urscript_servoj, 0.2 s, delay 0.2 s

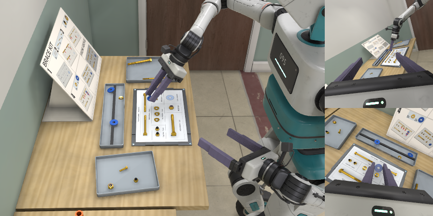R joints 86 60 -99 119 -127 56 55, 531 -208 80, 57 17 -81, 30 -95 1, 30. L joints -27 24 27 141 101 -57 109, 364 163 213, 60 -80 -7, -77 -55 -33, 128. Torso joints 333. Camera 619 926 1017, -9 -75 -66, -100 10 2
servoj([1.5093, 1.0423, -1.7348, 2.0849, -2.2210, 0.9768, 0.9535]) # right
rq_move(195) # right
servoj([-0.4731, 0.4225, 0.4679, 2.4685, 1.7557, -0.9985, 1.9096]) # left
rq_move(0) # left
set_torso([0.333])

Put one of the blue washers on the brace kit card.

servoj([1.4158, 1.3152, -1.7587, 2.3029, -2.3733, 0.9625, 1.0300]) # right
rq_move(253) # right
servoj([-0.4727, 0.4233, 0.4675, 2.4693, 1.7536, -0.9975, 1.9118]) # left
